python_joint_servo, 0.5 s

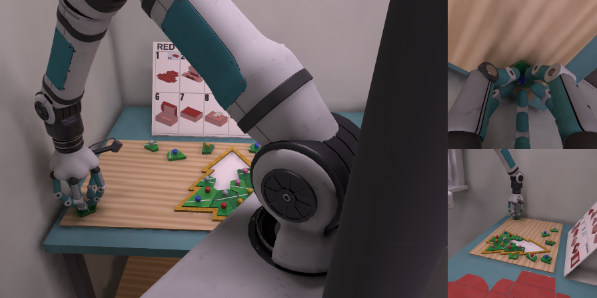R joints -1 43 100 0 37 -103, 605 13 824, 0 0 -100, -24 97 0, 24, tips 0 -20 146, 19 -6 147, 12 16 147, -12 16 146, -20 -6 146. Torso joints 678. Base. Camera -73 354 1412, 51 -67 -55, -80 -60 0
arm.servo_j([-0.022, 0.750, 1.748, 0.000, 0.643, -1.795])
arm.gripper.move(0.024)
arm.move_thumb(0.000, -0.020, 0.146)
arm.move_index(0.019, -0.006, 0.147)
arm.move_middle(0.012, 0.016, 0.147)
arm.move_ring(-0.012, 0.016, 0.146)
arm.move_little(-0.020, -0.006, 0.146)
torso.move(0.678)
base.move(0.000, 0.000, 0.000)

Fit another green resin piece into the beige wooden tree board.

arm.servo_j([-0.023, 0.770, 1.745, -0.001, 0.622, -1.794])
arm.gripper.move(0.007)
arm.move_thumb(0.000, -0.010, 0.146)
arm.move_index(0.009, -0.003, 0.147)
arm.move_middle(0.006, 0.008, 0.147)
arm.move_ring(-0.006, 0.009, 0.147)
arm.move_little(-0.011, -0.004, 0.147)
